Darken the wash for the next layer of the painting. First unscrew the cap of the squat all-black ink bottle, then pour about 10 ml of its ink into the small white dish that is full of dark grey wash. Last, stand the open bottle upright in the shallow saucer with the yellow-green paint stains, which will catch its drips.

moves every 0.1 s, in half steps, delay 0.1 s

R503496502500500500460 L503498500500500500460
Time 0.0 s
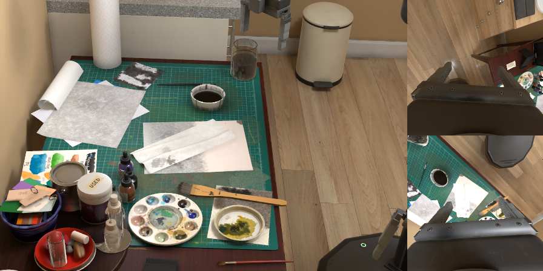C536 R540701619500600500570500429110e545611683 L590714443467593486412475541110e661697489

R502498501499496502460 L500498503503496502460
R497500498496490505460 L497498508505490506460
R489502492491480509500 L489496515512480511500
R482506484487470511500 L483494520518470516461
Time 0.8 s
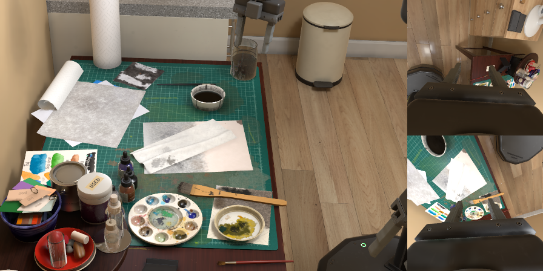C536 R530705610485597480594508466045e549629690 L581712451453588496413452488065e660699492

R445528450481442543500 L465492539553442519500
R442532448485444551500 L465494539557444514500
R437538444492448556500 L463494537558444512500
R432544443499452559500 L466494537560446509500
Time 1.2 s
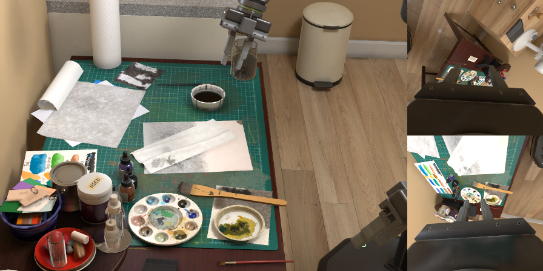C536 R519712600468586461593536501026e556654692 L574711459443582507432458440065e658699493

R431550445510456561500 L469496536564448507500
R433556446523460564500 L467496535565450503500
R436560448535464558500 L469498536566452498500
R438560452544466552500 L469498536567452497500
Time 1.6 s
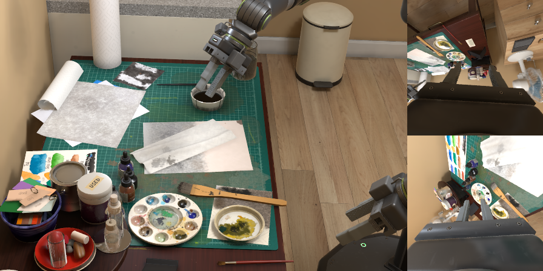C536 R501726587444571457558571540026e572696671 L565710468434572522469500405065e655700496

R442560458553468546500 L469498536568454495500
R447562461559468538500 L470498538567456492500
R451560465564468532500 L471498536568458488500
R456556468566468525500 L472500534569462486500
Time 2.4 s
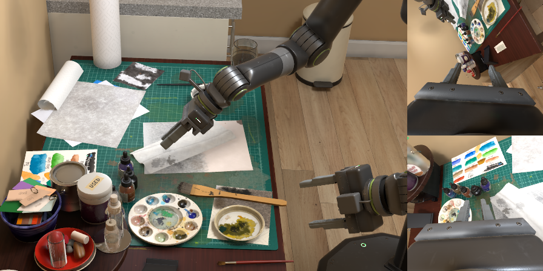C536 R480751572430570487499517599026e572711630 L550711483426551545532584457065e648700502

R487520491530486502500 L474502533570468475500
R492512494520490503500 L475500531572470473500
R497506498510494500500 L475502531570472472500
L475504531570474469500
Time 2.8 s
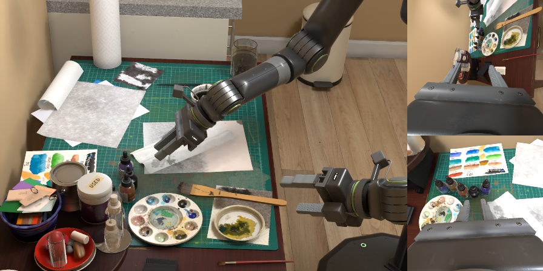C536 R478755571430571493490501600026e571711625 L545712489425541552552585508065e646699504

L475506531571476467500
R503498500 L476506530571476467500
L477504528568478468500
L478504526564482467500
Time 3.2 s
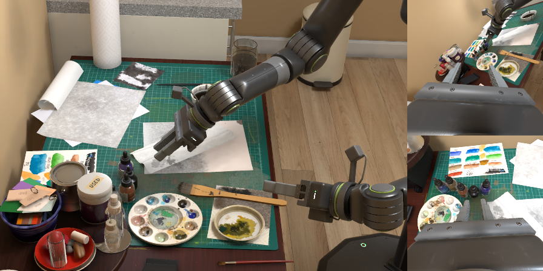C536 R478755571430571493490500600026e570711625 L538714496424531557564551558065e642697506

L482506521554486470500
L486504519545488476500
L489502515533490482500
L496502509522494486500
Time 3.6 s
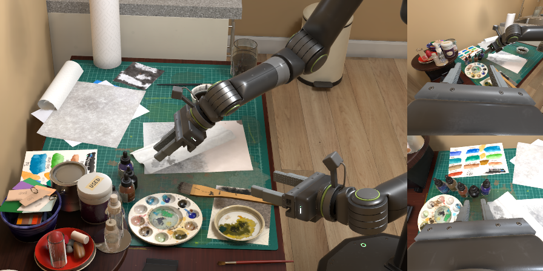C536 R478755571430571493490500600026e570711624 L533715501423524560563510577065e638696507

L499498504512498494500
L503498502504498498500
L504498501
hold
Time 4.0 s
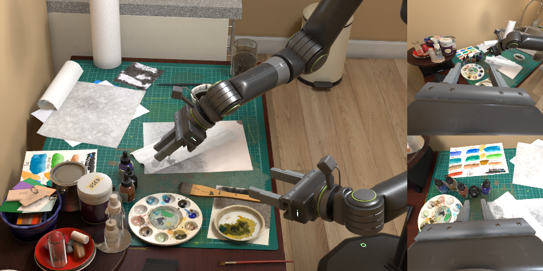C536 R478755571430571493490500600026e570711624 L533715502423523560562501579065e637695508

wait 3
R504496501 L504496501
L507496500
R504496501
hold
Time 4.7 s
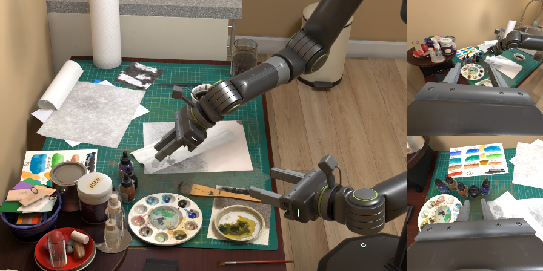C536 R478755571430571493490500600026e571711625 L533715502423523560561501579065e637695508

hold
hold
R487504498502500501500
R470512493
R457518488
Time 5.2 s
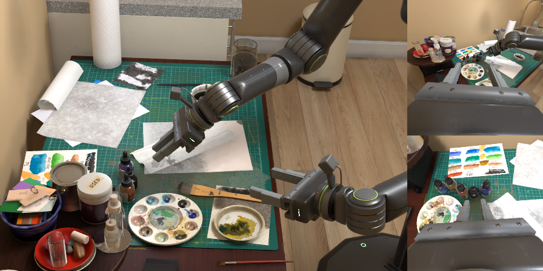C536 R476756570430571493490500600026e570711624 L533715502423523560562501579065e638696508

R449524488
R453522490
R463518493500500503500
R474516496
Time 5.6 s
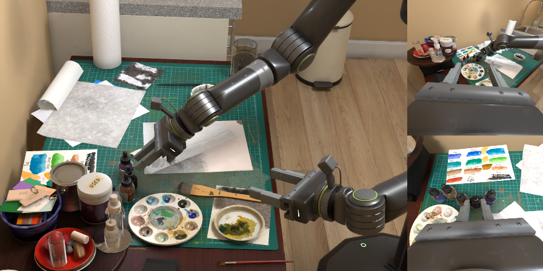C536 R465761568430571493490500600026e561706617 L533715501423523560561501579065e638696508

R482514497
R486510499
R488508499
R496506499
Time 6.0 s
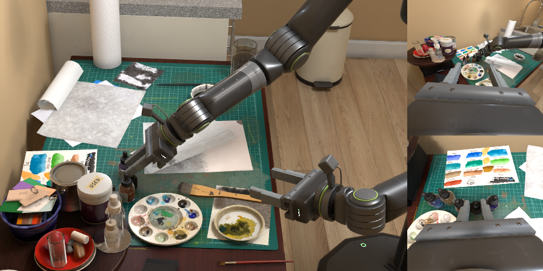C536 R460765567429570494490499600026e556702612 L533715502423523560561501579065e638696508

hold
hold
R504496501500500500474
hold
hold
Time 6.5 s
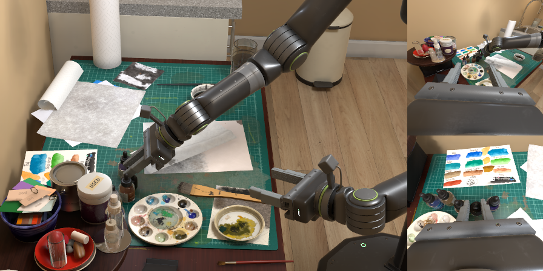C536 R459766567429570493490499600022e555701610 L533715502423523560562501579065e638696508

hold
hold
hold
hold
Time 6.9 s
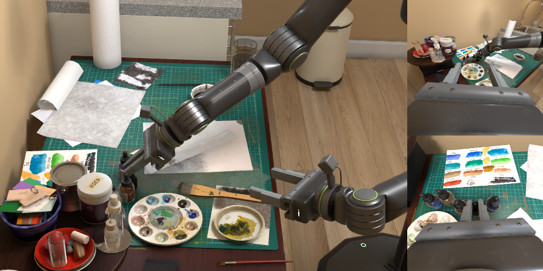C536 R459766567429570493490499600014e555701610 L533715502423523560562501579065e638696508

hold
R504494501
R513480502
R522464504
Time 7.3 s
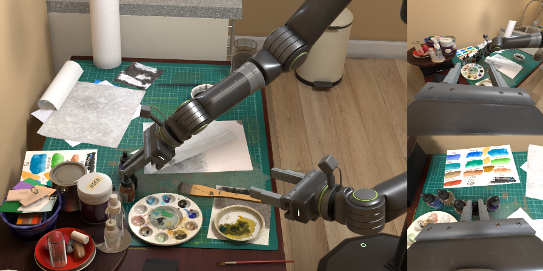C536 R460765567429570493490499600014e555701610 L533715501423523560562501579065e638696508

R528450503
R530446502
R528452503
R522462504
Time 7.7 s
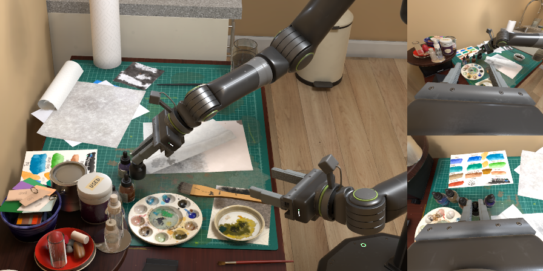C536 R465755568429570493490500600014e560705617 L533715502423523560562501579065e638696508

R513478502
R504492501
hold
R503496500
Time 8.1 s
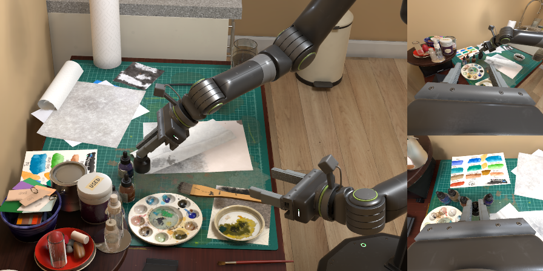C536 R467751568429570493490500600014e562706620 L533715502423523560562501579065e638696508

hold
R509490494499498502500
R516480485498496503500
R530464470495494504500
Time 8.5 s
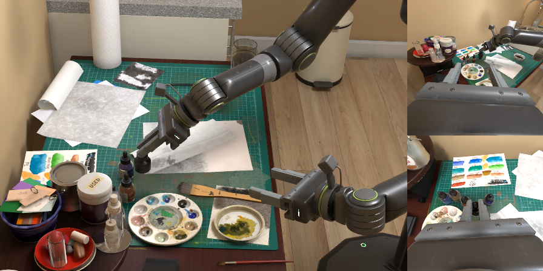C536 R469750566429570492489500599014e563707620 L533715502423523560562501579065e638696508

R540450455493492502500
R551438443492488504500
R561432433490486503500
R566430429492486501500
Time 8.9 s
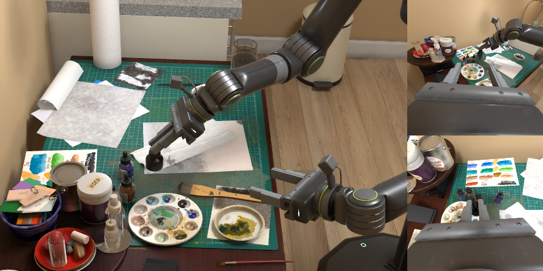C536 R478739556428567483482505598014e567709619 L533715502423523560562501579065e638696508

R566432427490486500500
R567434425490486497500
R570436425491486496500
R573440424492486494500
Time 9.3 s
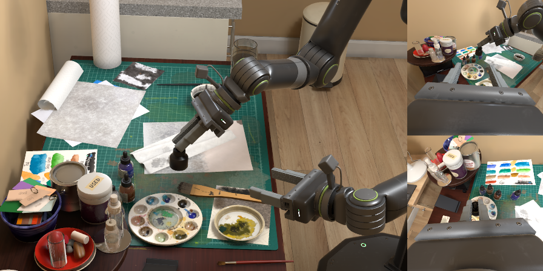C536 R494723538432567469470513595014e576712607 L533715501423523560562501579065e637696508

R574444423494486491500
R575446421495484489500
R578452420497482488500
R572458429498482489500
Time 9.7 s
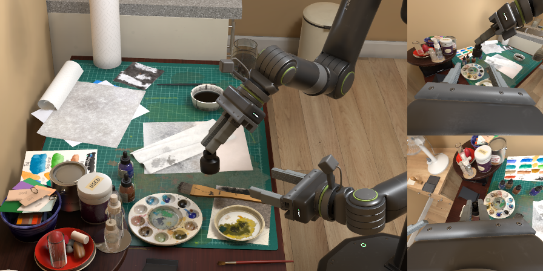C536 R510711520442570459460519590014e583709591 L533715501423523560562501579065e637696508

R561466440500484490500
R545476456500486493500
R530486472502490494500
R518492486
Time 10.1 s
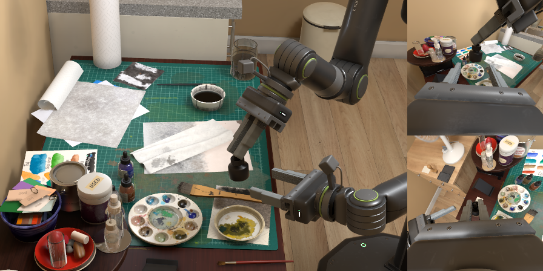C536 R520706510450573454453521586014e586706583 L533715501423523560562501579065e638696508

hold
hold
hold
hold
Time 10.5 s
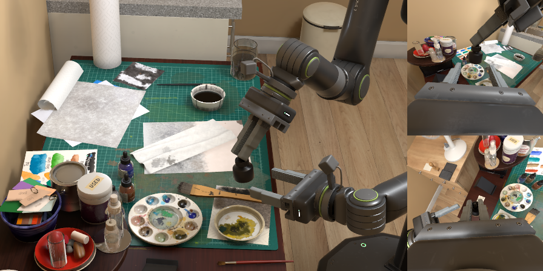C536 R521706509451574454452521585014e587705581 L533715501423523560562501579065e638696508

hold
R500498503
hold
hold
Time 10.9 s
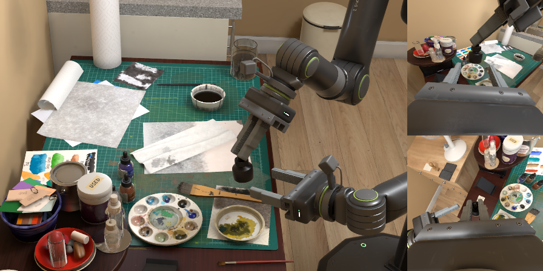C536 R521706509451574454452521585014e587706582 L533715501423523560562501579065e638696508

L492500511
L480502520500502500500
L472506529
L468506531
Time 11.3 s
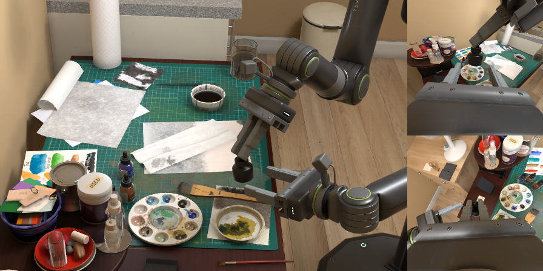C536 R521706509451574454452521585014e587706582 L530716504424522560562501578065e635694509

L470506528
L476504522
L483504517500500500500
L488502516
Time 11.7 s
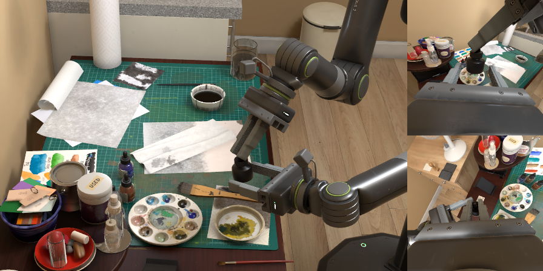C536 R521706509451574454452521585014e587706582 L523718509424522561562501578065e629689510

L495500511
hold
hold
L506496502500500500460
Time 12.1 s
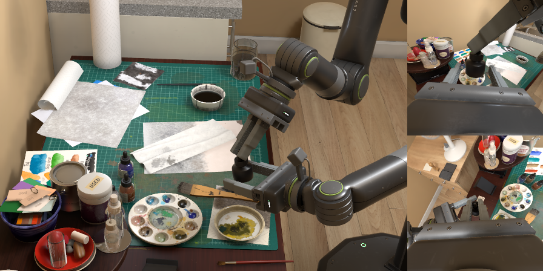C536 R521706509451574454452521585014e587706582 L521718511424522561562501578065e627687510

L506498502500500500460
L506498502500500500460
hold
L503496502500500500460
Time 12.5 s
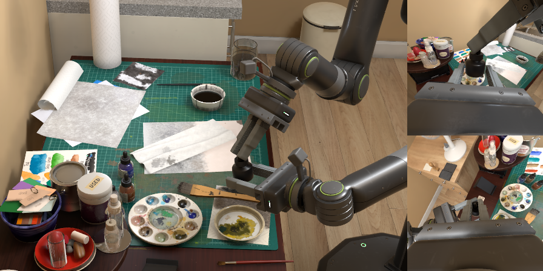C536 R521706509451574454452521585014e587706582 L521718511424522561562501578044e627687510

L503496502500500500460
hold
hold
hold
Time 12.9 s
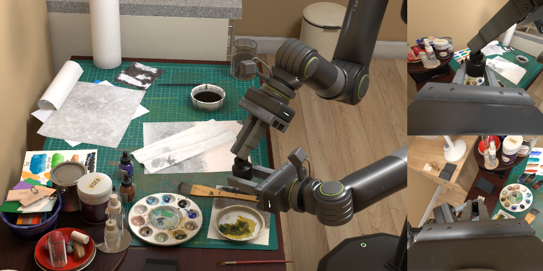C536 R521706509451574454452521585014e587706582 L521718511424522561562501578039e627687510

hold
hold
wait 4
L505494504
hold
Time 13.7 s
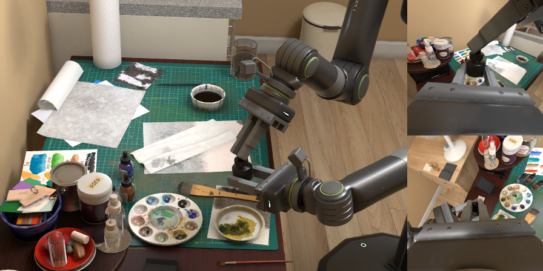C536 R521706509451574454452521585014e587706582 L521718511424522561562501578039e627687510

hold
R502500501500498500528 L502496504
hold
R504500501500500500500
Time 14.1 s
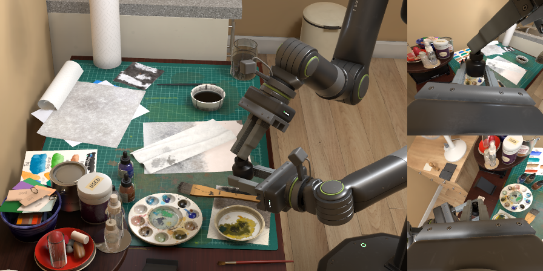C536 R521706509451574454452521585014e586706582 L521718511424522560562501578039e627687510

R504498501
hold
hold
hold
